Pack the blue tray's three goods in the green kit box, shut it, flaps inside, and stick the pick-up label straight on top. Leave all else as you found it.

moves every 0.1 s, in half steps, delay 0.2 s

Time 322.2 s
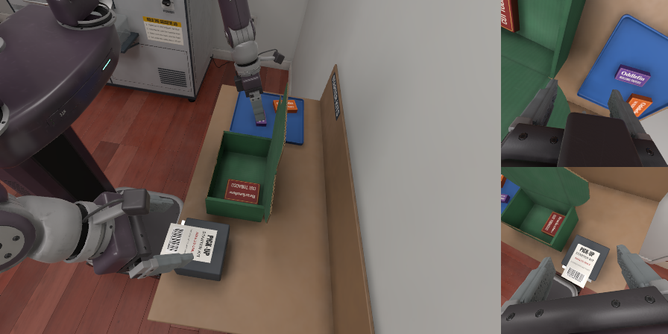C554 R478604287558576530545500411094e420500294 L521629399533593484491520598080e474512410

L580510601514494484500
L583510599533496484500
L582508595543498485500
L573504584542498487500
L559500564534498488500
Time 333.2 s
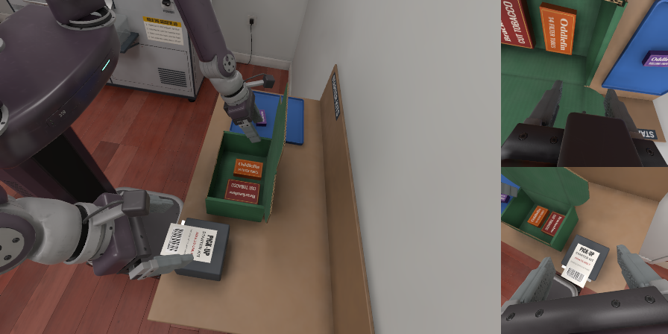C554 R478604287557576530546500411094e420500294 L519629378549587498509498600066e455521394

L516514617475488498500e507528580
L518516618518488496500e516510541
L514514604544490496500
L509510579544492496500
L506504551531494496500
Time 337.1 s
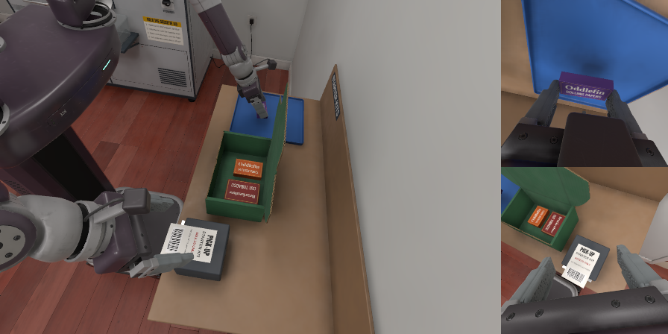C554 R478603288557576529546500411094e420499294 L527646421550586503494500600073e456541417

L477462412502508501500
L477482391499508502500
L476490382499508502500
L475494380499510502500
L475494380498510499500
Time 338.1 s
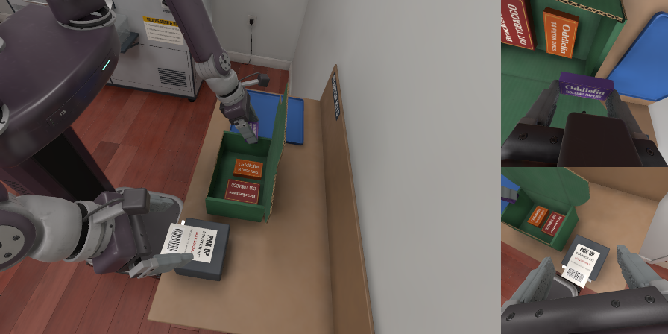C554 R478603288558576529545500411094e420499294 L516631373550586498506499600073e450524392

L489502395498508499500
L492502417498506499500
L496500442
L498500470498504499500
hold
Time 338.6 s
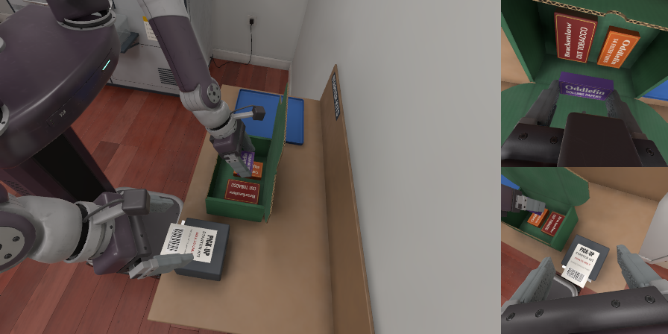C554 R478604287558576529545500411094e420499294 L512631345550587494513499599073e451526375

hold
hold
L502522501
L504548499499498502500
L502570501
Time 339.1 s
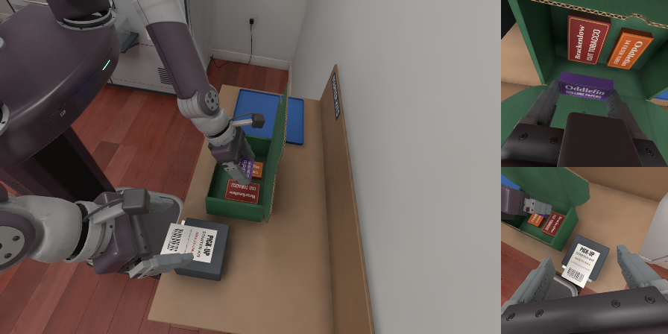C554 R478603287557576529546500411094e420499294 L512631341550586493514500599073e451526373

L499576502
L497564503
L497546503
L497530503
L497524503
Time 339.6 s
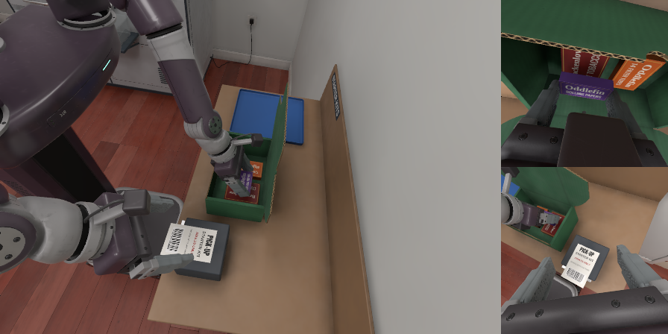C554 R479604287557576529545500411094e420499294 L513647341549587494514500599073e454541371

hold
L500502500
hold
hold
R497498503500500500460 L497498503501500498509
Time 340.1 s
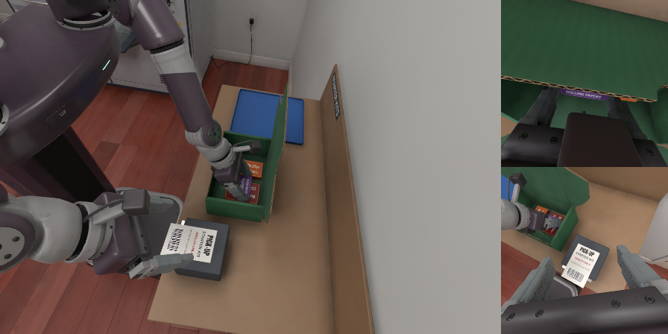C554 R478604287557576530546500411094e420499294 L513653340549587493514500599073e454546371

R497498503500500500460
R499498502500500500460
R499498502500500500478 L499498502
hold
hold
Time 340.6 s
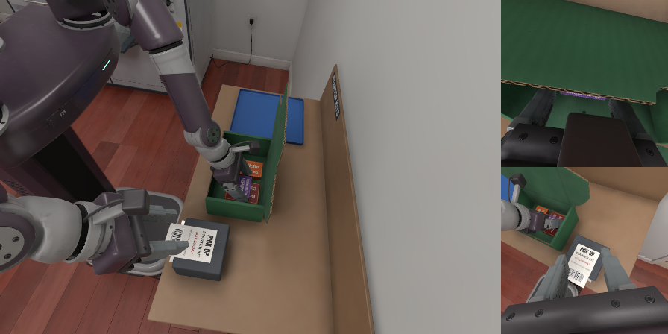C554 R478604287557576530546500411037e420499294 L512653341550587494514500599082e454546371

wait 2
R497496503497498501500 L499494502
R497494508492486504500 L499472502
R499492515485472508500 L499444502
R500488519478458509500 L499420502
R497486522473448512500 L498408506502504501500
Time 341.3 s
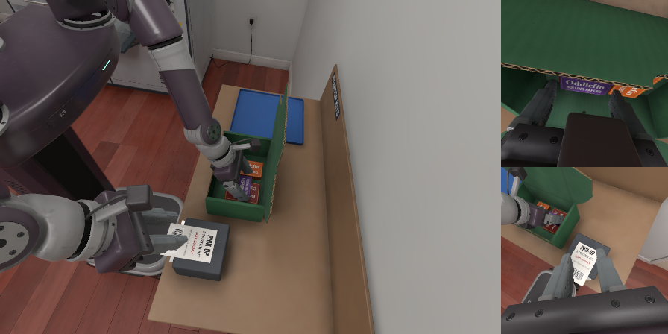C554 R478603288554579531551498414036e420499294 L513649341550586493514500599082e453544371

R497486522468444515500 L496414518514518496500
R497488520465442516500 L493426534526532492500
R498486518462442513500 L491442546538548487500
R499486515461444510500 L491454552545556486500
R499486515461444510500 L490460554546560484500
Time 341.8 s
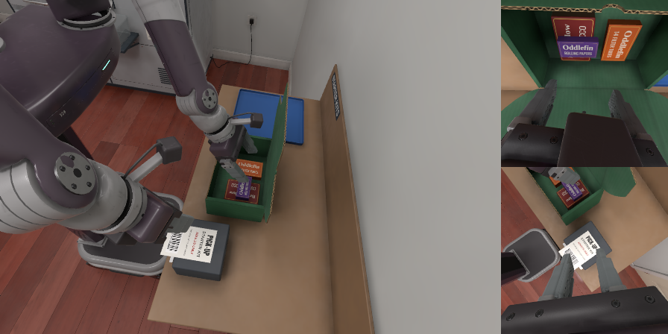C554 R478600293528592527586488450036e425493299 L512629345553585495529487595082e451526374

R499484515459444509500 L491462552546562484500
R502484513458444507500 L490462554546562484500
R503484511458444505500e494494538 L490460556543562485500
R505484510459444503500 L489456558539564484500
R509482511460442501500 L487454559539564484500
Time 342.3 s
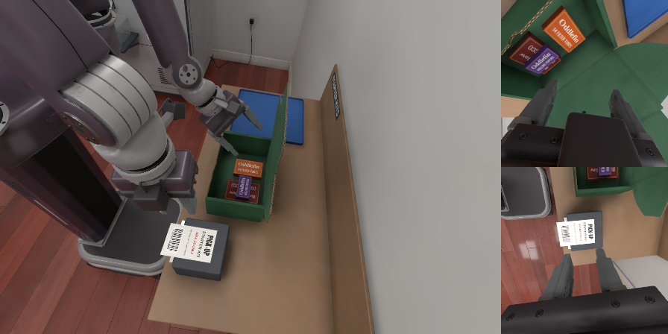C554 R479597296513599501599487503036e427488308 L510619358564577496567447553082e444517382

R511482510460442499500 L486450561538564481500e470462558
R516484510461442497500 L487448565536566480500e478454558
R520486509461442496500e485506525 L485444569532568479500e485448563
R523488508464440494500e477514520 L483440575529568476500e494444563
R527488507466438493500 L483438575526568473500
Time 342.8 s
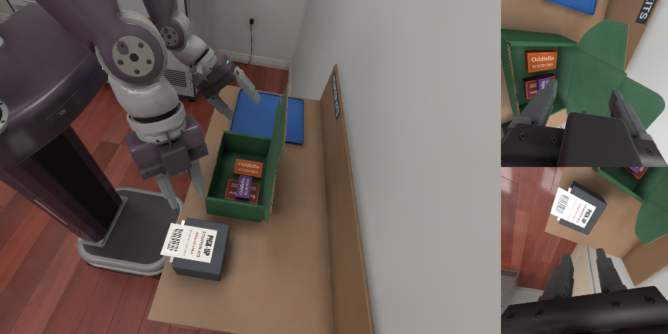C554 R483593299520594473584498555036e425487317 L507606375570569481568427488082e435508398

R533490509471438492500 L485438569522568472500
R537496508479438493500 L497448554520568471500
R543500510489436496500 L511460537518568470500
R547504511502434501500 L523474520518568470500
R551506513512434502500 L531486508518570470500
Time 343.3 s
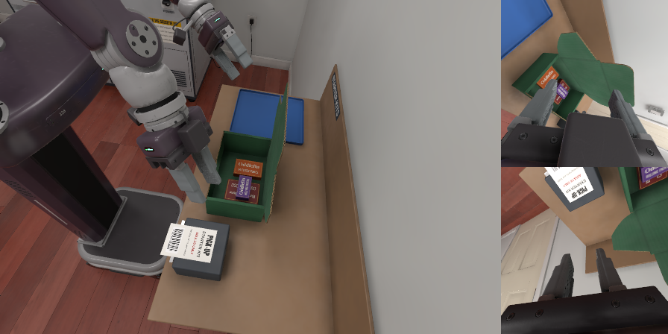C554 R492591301542585468542513590036e421491320 L504591392566558452525423441082e434497415

R553506511518434497500e533486477 L535494497520570471500e582510538
R551504511517434493500e530518460 L534500492520570471500
R547510516520424492500 L534504488523568470500
R536512512516426489500 L532506485525568470500
R540498511514432484500 L533504484525568470500
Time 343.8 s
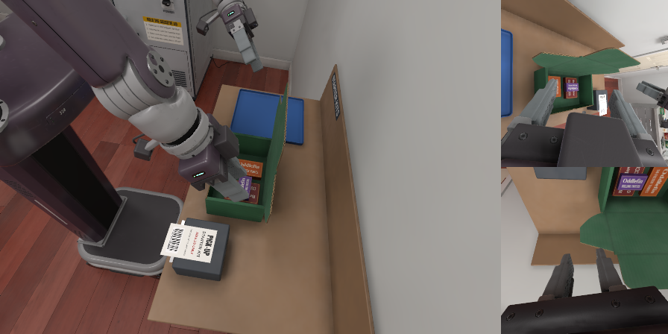C554 R506593305553585505485504599036e429490313 L513589393541554427463436432082e450499425

R539500511512432489500 L534508486527566471500
R535502510508430494500 L538512487528564472500
R531504508503430499500 L537512489530564472500
R525504506496432501500 L535512491532564473500
R521504505489434503500 L534510492535564472500
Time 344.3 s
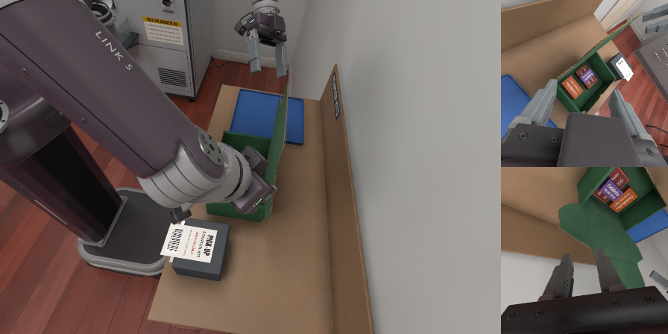C554 R515594308542579544430498571036e440502302 L523592389511566425415467459082e464508424

R518506502484438505500 L534510494534560473500
R515506499482446504500 L533510496533554477500
R513504500484458503500 L526508498527542482500
R508502501489472503500 L517504499520530485500
R502500501493486502500 L508502501
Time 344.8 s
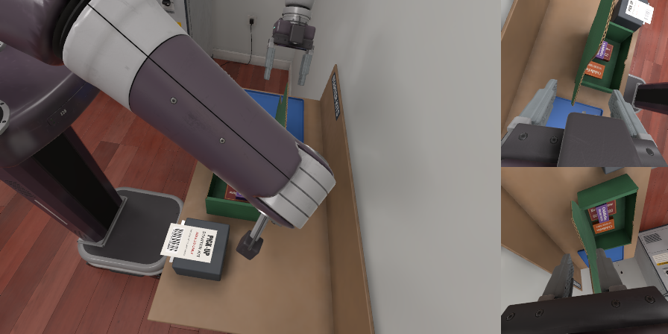C554 R521596308511586549403499524036e455514299 L532595387492585448400494505082e473516416

L500498500503504497500
hold
hold
hold
hold
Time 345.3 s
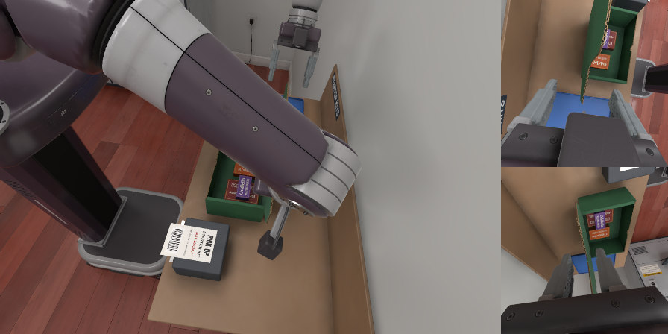C554 R522596308506588546401499515036e458517300 L534595387492589454401499515082e475518414

L498500499
L496500499
hold
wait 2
R499512504501498498500 L492516497499500497460
R499528510 L487534494499500497460
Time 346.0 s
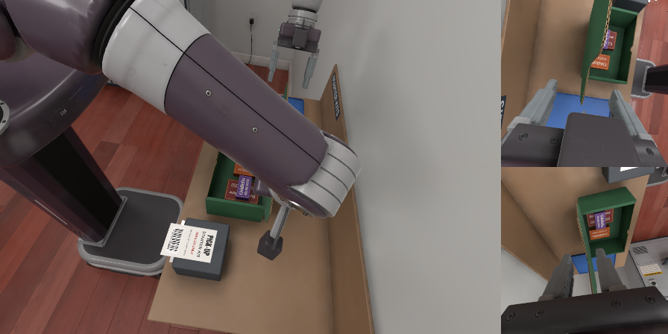C554 R522596308506588546401499515036e458517300 L534596387492588454401499514082e475518414

R501538517501500498500 L487542487499500497460
R502540520 L492540480498500499484
R501542523 L495540477
R499542523 L495542477
R499538521 L494538479
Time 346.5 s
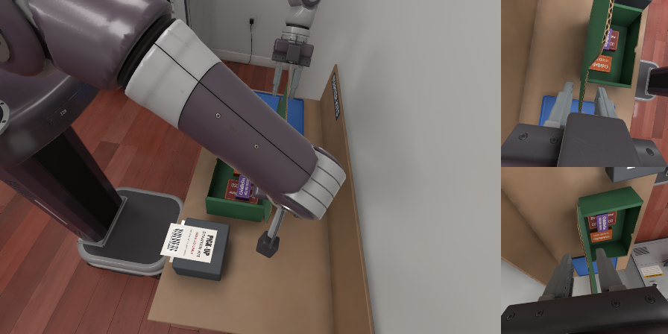C554 R523605311506588547401499514036e460521301 L532605384493588453401500515036e475520413

R499530516 L493532483
R499516510 L495516490
L497504497
R497498501
hold
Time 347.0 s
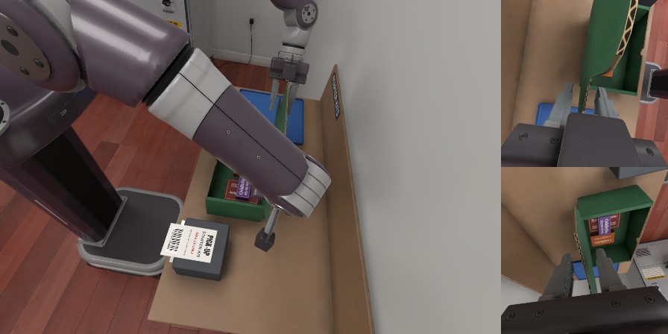C554 R523613315506588547401500514036e462526303 L532613379493588453401500515036e477525410

hold
hold
R498498499499498497464 L499496504503500499464
L500494506
R496498501500498500500
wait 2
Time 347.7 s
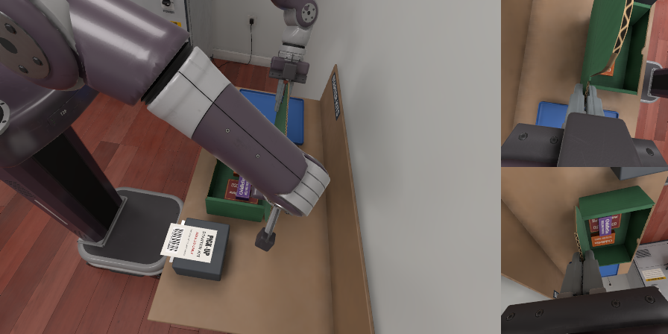C554 R523613315507588546401501513003e462525303 L532613380493588454401500515006e477525410

R496498499500504500500 L497498501498496499500
R491498501499516496500 L491498501499482497500
R487498502500532494500 L485498501498468493500
R482500503501542492500 L481498500499458491500
R480500504501548492500 L479498499497454491500
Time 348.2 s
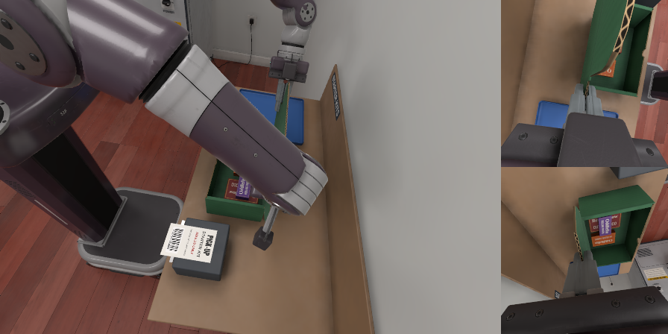C554 R523613316509588546402501518002e461524303 L532613380496588453400501509006e476523410

R482500504501550492500 L480500497496450492500
R483500507503550492500 L482500498494450492500
R483502507503548491500 L482500496494450492500
R481502506503548491500 L480500496494452492500
R480502508505548491500 L480502496492452491500
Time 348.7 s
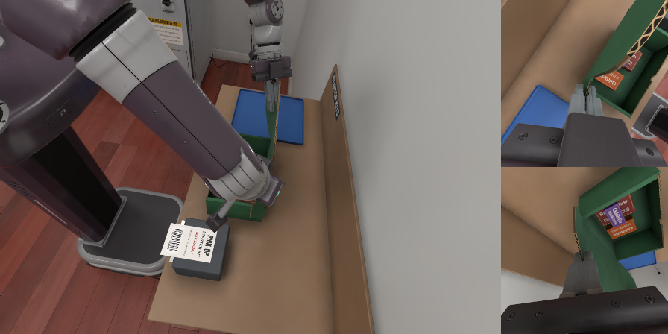C554 R519613317535586538418508556002e451514306 L528613380523586454406508468006e466513410

R482502509505548491500 L480502496492450493500
R484502509507548492500 L482502496490450492500
R484504509507546492500 L485502495490454492500
R487504508507540492500 L487502496490460492500
R489502507506532494500 L489502496492468493500
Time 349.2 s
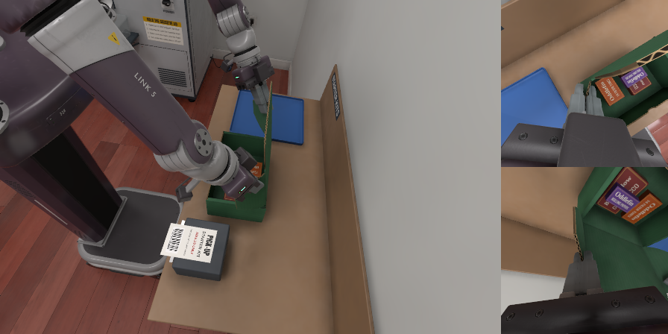C554 R515613318556580522451511586002e439514313 L523614380548580464430511430006e452513406

R490502505506528496500e478512509 L491500497493472496500e460524493
R492502506506528496500e494500506 L491500495493474496500e478510490
R494502506508526496500e489506515 L491502495491474495500e493498489
R494502506508524494500e487508513 L493502496491474495500e497496489
R494502506508526494500e497502514 L492502497493474496500e498498487
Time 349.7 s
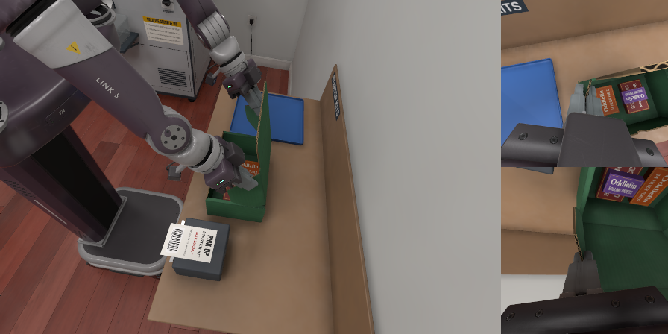C554 R513614320566575507480508598002e429519318 L521614379561575475454508411006e440520404

R493502508511534493500e506496508 L491502495489466496500e510492478
R491504509511542491500e499500510 L489504496485458493500e522484467
R484508509511540485500 L484506499485460487500e520492465
R477512507510534478500 L479510499487466481500e513508466
R470520502504522468500e506510515 L472518503489478471500e509532467
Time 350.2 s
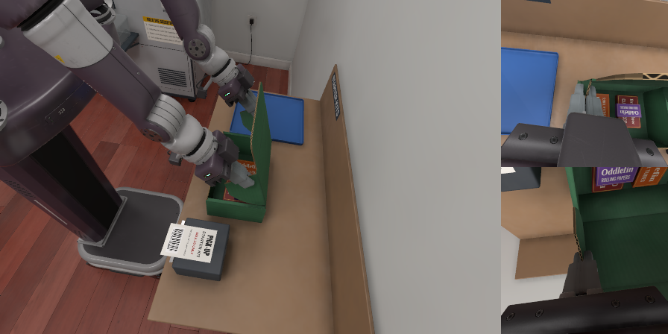C554 R511615322571570493509502600002e428520323 L519615377570570488481501402006e442518399

R462528500499510458500e556534534 L462526506491490459500
R458538501497504453500e568564537 L457536509491498451500e521586463
R460546501496502450500 L458544511491498451500
R462552500496502450500 L461552508491500451500
R465554499496502454500 L465554509491498451500
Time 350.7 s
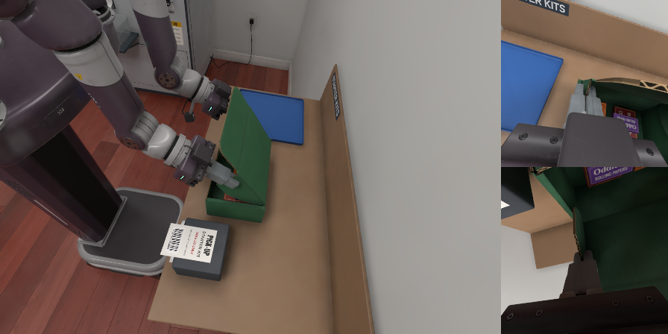C554 R504621324588545483522494597002e436528330 L511621377589545493495494400006e445528390

R469554498498502461500 L469554511491498457500
R476548496499500470500 L475548511492498468500
R487530496501500485500 L486532510494498485500
R493510496504502501500e547510518 L492514510497498503500e535512476
R500492494508504515500 L497496508498498518500
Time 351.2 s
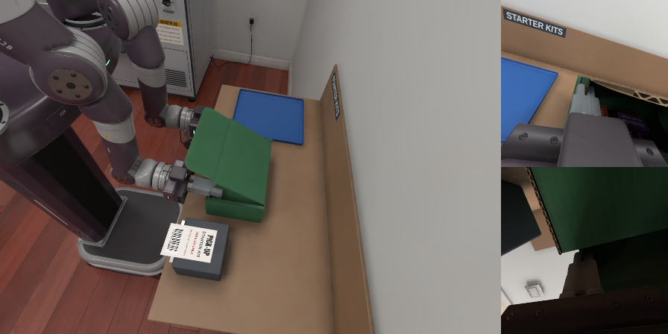C554 R496633325598504483517491598002e437563335 L504633378599504490490490401002e444563385

R504482493507504523500 L504484508499498527500
R506478494506504525500 L506480506499496527500
R506476494506504521500 L506478506499496523500
R504484493506504513500 L506486506499496515500
R503490492 Le511482499
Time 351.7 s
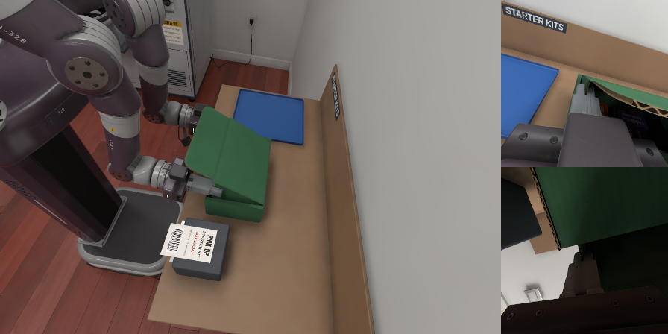C554 R496631325597515483518492598002e443555337 L504631378598515490491491401002e449555381

hold
hold
R497498501500500500500 L498498499500500500500
hold
hold
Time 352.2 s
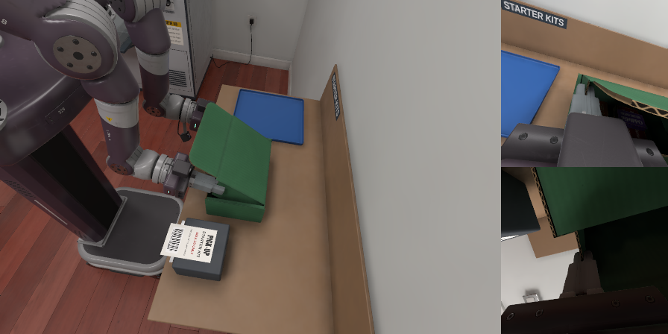C554 R497629325596521483519492598002e444549337 L505629378597521490492492401002e451549381

hold
R500498500501500498540 L498498499498500499538
hold
hold
hold
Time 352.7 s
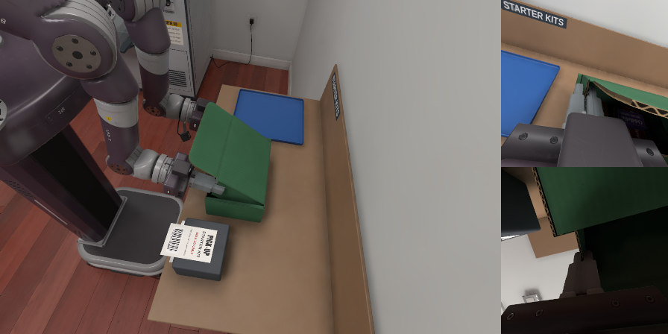C554 R497629325596521484519492598014e444549336 L504629378597521490491492401022e451549381

hold
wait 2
R481498500499500510500 L486498504502500507500
R454498499496496524500 L467498510507502517500
R441492495493486534500 L451498513513506525500
R441486487491478533500 L445496513514510528500
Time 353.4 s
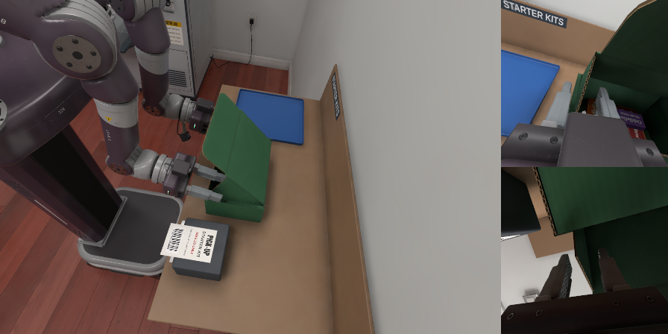C554 R496629325596523483519492598042e444548337 L504629378597523490492492401040e450548381

R456476466492468529500 L457488521513518525500
R474464445499458523500 L478478535510528520500
R486450442507462517500 L493472546506534515500
R488440454516478516500 L497466552503536511500
R494432481528502518500 L506464551503538511500
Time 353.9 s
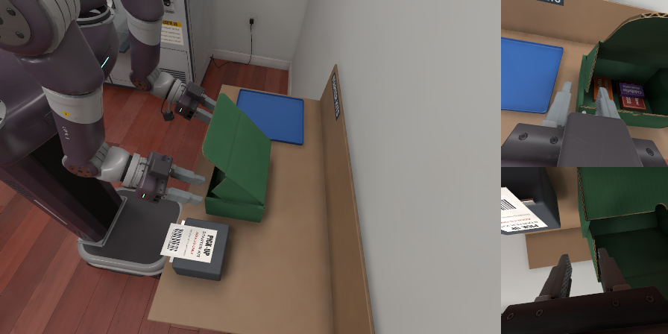C554 R484625319588547503497501600042e442529317 L493627384588544481479500402040e452534390

R500422506543528523500 L521468545503542509500
R505418523551544525500 L544478532504544508500
R508418526551550525500 L571488515506546508500
R508428528539540522500 L587494504508548509500
R506442527521522513500e461434535 L590496503509550509500e522494516
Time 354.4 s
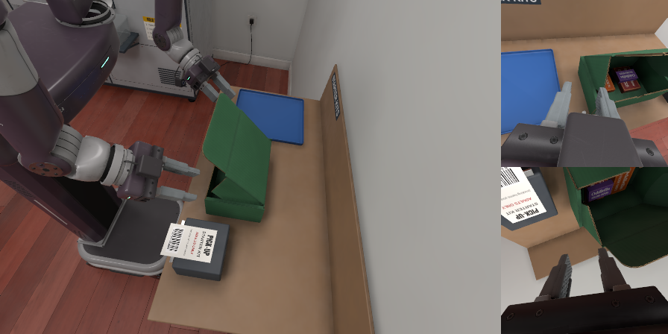C554 R483607315580559512507471596042e432504309 L498619395572553455447500415040e456521421

R503460528494498504500 L585498499511548510500
R499478529470476496500 L579500491512546508500
R497490533453460490500 L571502475514544509500
R496496532444452490500 L562506460516542508500
R496498532442450489500e496502511 L553508442521540507500e556518458
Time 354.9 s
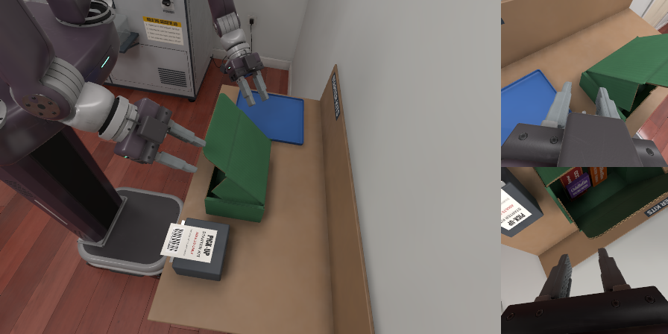C554 R484594323575565508520466592042e423490319 L521619394543562435416501445040e466521426

R494498530441448487500 L544510426523536508500
R494498532441448487500 L538512418521534505500
R494500532441448487500 L534516417521532505500
R494500532441450487500 L529522419520528504500
R495498534441450487500 L523528419516522503500
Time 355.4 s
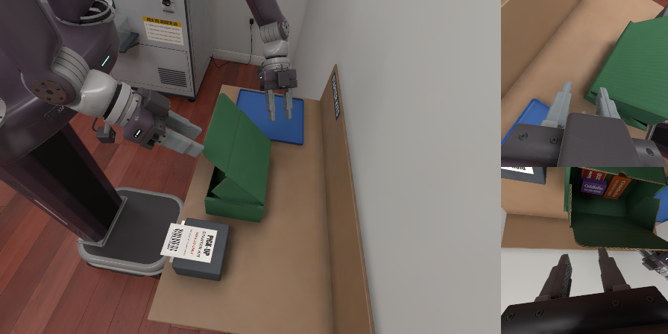C554 R484594331578562508476517596042e422491324 L535622379515576437402501478040e479528415

R495498534441448489500 L513538418509516503500
R495498534441448489500 L502546418504508501500
R493498534443450487500 L496548425
R494498532447454489500 L493544432
R493500527455460489500 L493536445
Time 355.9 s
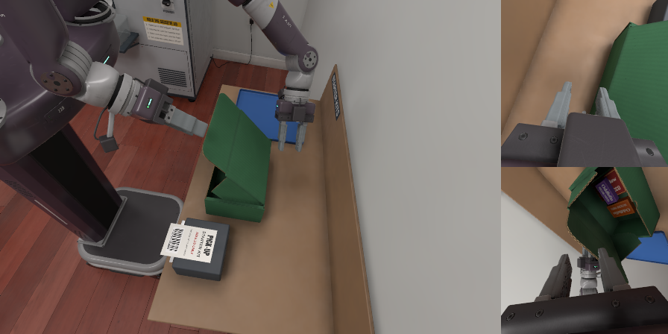C554 R483594340580559512445564554042e423492329 L541631357501584446400499496040e484543399

R496500520466470493500 L494528460
R498500512479482495500 L496516475
R498498506
hold
hold
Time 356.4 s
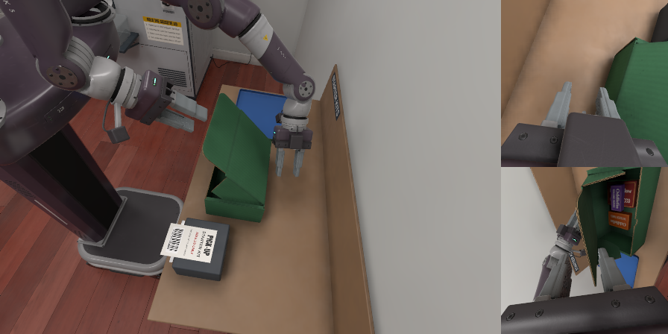C554 R482594346580558515440580509042e424493333 L540640344502584446400500496040e483554392

hold
hold
R504512506499500496500e504520506 L494512500500502500500
R511524512499500491500 L489524501
R515526511499502491500 L489524501
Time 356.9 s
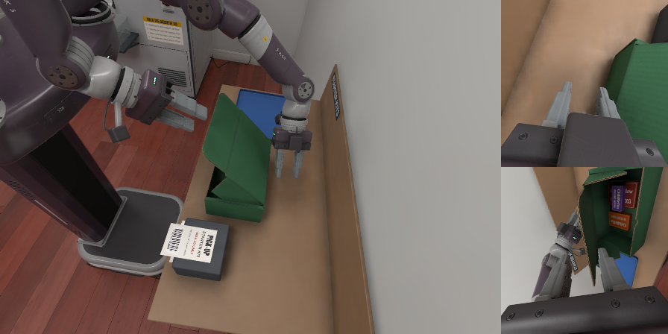C554 R482594346580558515441580508042e424493333 L540640344502584445400500496040e483554392

R516520510500502494500 L494512500
R515518507499500496500 L492508499
R515514505 L492502499
R518510504 L494500500
R518512504 L493500502
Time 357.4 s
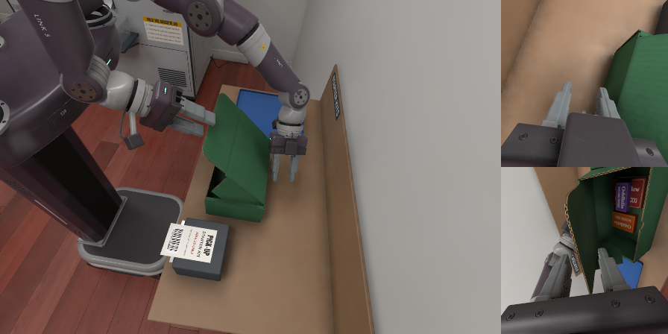C554 R487600349584553514446584507042e429501337 L538645344501584445400500497040e482557392

R518512504 L493500502
R518512504 L493500502
R518510504
R516510503 L494500500
R509506503
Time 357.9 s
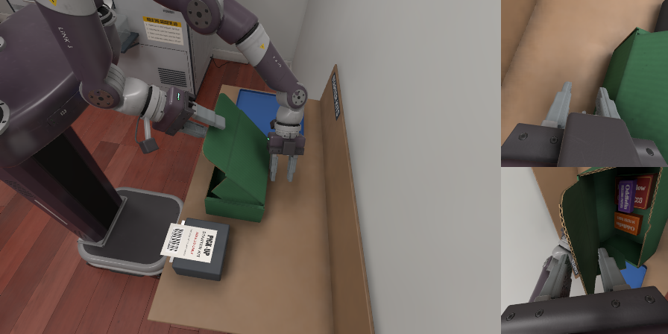C554 R492604350583553514445584507042e434505338 L537646344502584445400500497040e482556392

R502500501
hold
hold
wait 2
R497498501501500503460
R496496501501500503460
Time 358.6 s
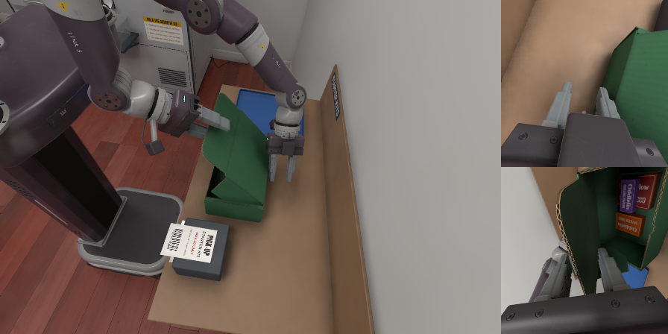C554 R494605350584553514446584507042e435506338 L536646344502584445400500497040e482556392

R496496499501500503460
R496500499501500498500
R491508501499500485500
R487516502495500471500
R491516501493500458500
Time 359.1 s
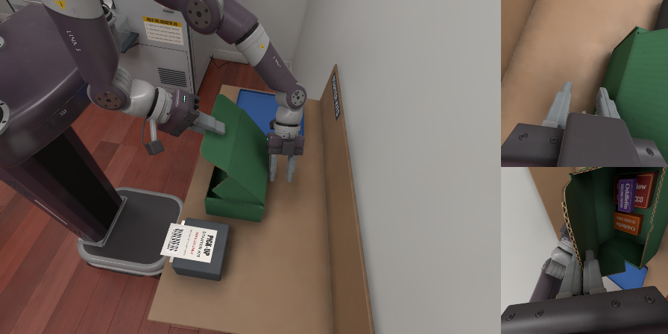C554 R494605350583553515445583508007e435506338 L536646344502584445400500497040e482556392

R498512499492500449500
R503512499491500444500
R507512498493500445500
R509512499492500447500 L496498501
R509514499492500449500
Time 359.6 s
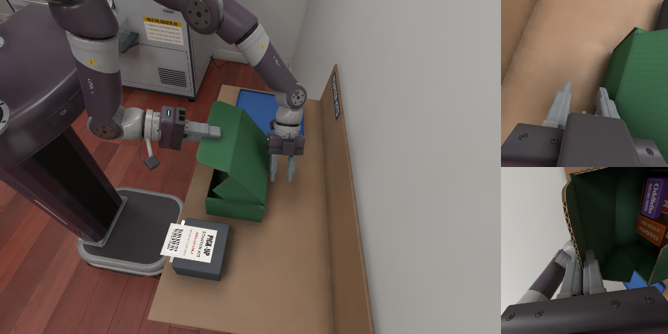C554 R493609350598518512482598503007e440528346 L537646344502584445400500497039e482556392

R509512499492500453500
R507510498494500460500
R504506499495500477500e485550480
R501502498
hold
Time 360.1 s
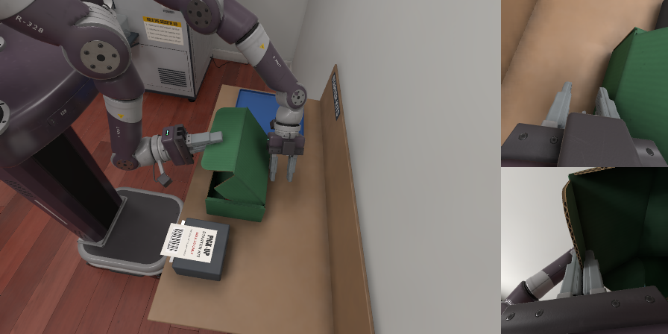C554 R495612350597478513523597497007e443556346 L537646344502584445400500497039e482556392

hold
R504522499499502504535
R508542501500502513500
R506540500502506526500
R498524499504510539500
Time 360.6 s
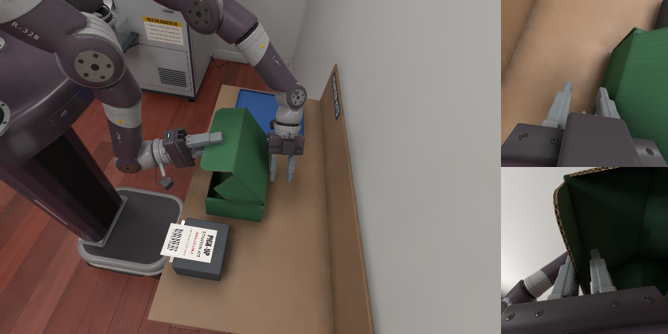C554 R495615350597479512522598497037e441559344 L536646344502584445400500497039e482556392

R494518500505512548500
R494520500506514552500
R496520499505514554500
R499520497503514554500
R501520498503514554500
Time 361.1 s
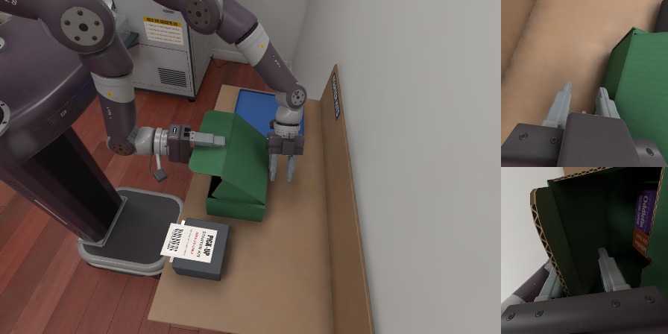C554 R495622350599515503485599501042e439547349 L536646344502584445400500497039e482556392

R500518500501514553500
R503516499499514552500 L498498499501500498500
R501512498498512550500
R485494501499508540500
R469476504501506528497
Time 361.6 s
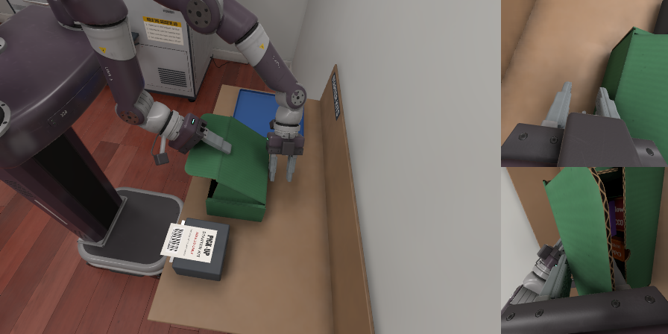C554 R496627350581558492443582507043e439527349 L537646344502584445400500497039e482556392

R452454505
R439440507
R446436505499500502500
R463438502499500504500
R498446499500500506500
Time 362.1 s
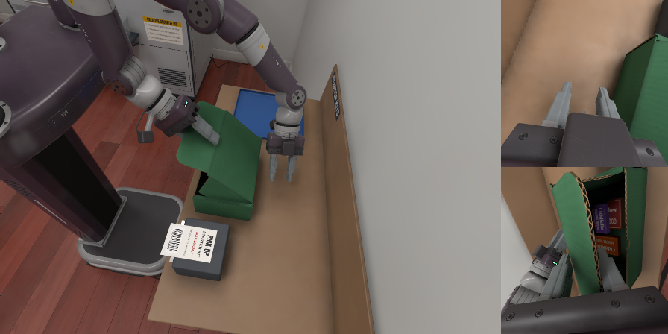C554 R486617351570571490430571510040e432511348 L536646344502584445400500497040e482556392

R528454499501500509500
R548460495501502511500
R555462493502500513500
R552466494503500511500
R544470496501500509500
